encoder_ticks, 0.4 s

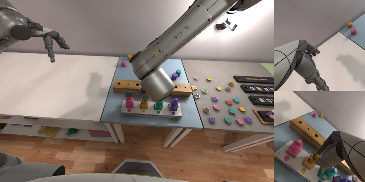R joints 121 32 -110 128 -118 63 -55, 448 -8 109, 0 0 -100, 99 10 0, 2, tips 17 39 134, 17 66 135, 7 48 68, -11 47 60. L joints 35 78 -14 118 68 -82 41, 608 441 234, 0 0 -100, -100 0 0, 104, tips 9 10 133, 25 -112 135, 6 -113 135, -11 -113 131. Torso joints 624. Base. Camera 131 8 538, 64 5 -77, 7 -100 0
3430,2416,799,3507,703,2762,1426,2,17,39,134,17,66,135,7,48,68,-11,47,60,2443,2938,1890,3393,2823,1110,2512,104,9,10,133,25,-112,135,6,-113,135,-11,-113,131,624,0,0,2048

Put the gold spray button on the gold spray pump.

3429,2417,798,3507,701,2758,1422,4,16,37,134,17,68,135,7,48,68,-11,47,60,2444,2938,1889,3393,2823,1109,2512,104,9,10,133,25,-112,135,6,-113,135,-11,-113,131,624,0,0,2048
